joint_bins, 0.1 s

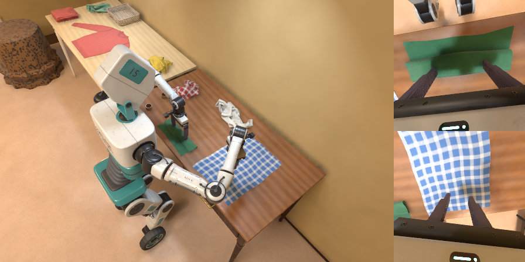R joints 75 67 -60 100 -93 107 51, 441 -386 931, 0 0 -100, -33 -94 0, 50. L joints 99 19 -110 105 -86 72 -98, 398 41 816, 0 0 -100, 3 100 0, 128. Torso joints 303. Base. Camera -217 -845 2118, 42 49 -77, 78 -62 3

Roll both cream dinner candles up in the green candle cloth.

128 128 128 128 128 128 128 100 128 128 128 130 127 128 131 255 128 128 128 128
